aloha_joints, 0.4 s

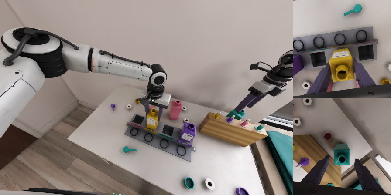R joints 102 57 -109 65 -80 84 -18, 532 -477 185, 1 0 -100, 42 -91 0, 72. L joints 103 8 -114 86 105 -69 57, 457 1 140, 0 0 -100, 28 96 0, 55. Torso joints 395. Base. Camera 151 8 587, 71 7 -71, 10 -100 0
[1.794, 0.140, -1.988, 1.506, 1.829, -1.208, 0.988, 0.43, 1.774, 0.997, -1.904, 1.138, -1.403, 1.466, -0.315, 0.56, 0.395, 0.000, 0.000, 0.000]

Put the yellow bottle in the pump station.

[1.760, 0.122, -2.035, 1.492, 1.808, -1.153, 0.992, 0.40, 1.773, 0.997, -1.904, 1.137, -1.402, 1.466, -0.316, 0.56, 0.395, 0.000, 0.000, 0.000]
